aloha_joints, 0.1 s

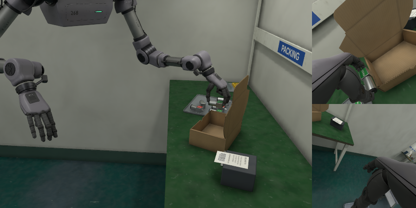R joints -33 37 130 14 -58 27, 335 -364 977, 0 0 -100, 100 0 0, 96, tips 15 -12 123, 26 105 124, 5 106 125, -16 106 122, -40 102 103. L joints 9 18 88 9 -61 16, 531 419 924, 0 0 -100, -97 -26 0, 64, tips 15 -7 125, 24 -87 125, 5 -86 125, -12 -42 58, -28 -39 53. Torso joints 599. Base. Camera 1191 -690 1434, -64 66 -39, 71 70 2
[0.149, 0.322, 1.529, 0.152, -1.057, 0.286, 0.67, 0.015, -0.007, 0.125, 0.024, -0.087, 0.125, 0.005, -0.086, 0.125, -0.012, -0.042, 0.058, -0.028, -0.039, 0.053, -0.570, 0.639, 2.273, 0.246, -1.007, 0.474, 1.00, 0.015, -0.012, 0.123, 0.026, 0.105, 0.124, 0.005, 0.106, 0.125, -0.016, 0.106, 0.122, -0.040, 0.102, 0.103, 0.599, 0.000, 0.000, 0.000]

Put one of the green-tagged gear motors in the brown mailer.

[0.284, 0.187, 1.363, 0.035, -1.018, 0.240, 0.52, 0.018, -0.043, 0.118, 0.023, -0.070, 0.124, 0.005, -0.068, 0.122, -0.012, -0.042, 0.058, -0.027, -0.039, 0.053, -0.570, 0.642, 2.273, 0.249, -1.005, 0.476, 1.00, 0.015, -0.012, 0.123, 0.026, 0.105, 0.124, 0.005, 0.106, 0.125, -0.016, 0.106, 0.122, -0.040, 0.102, 0.103, 0.599, 0.000, 0.000, 0.000]
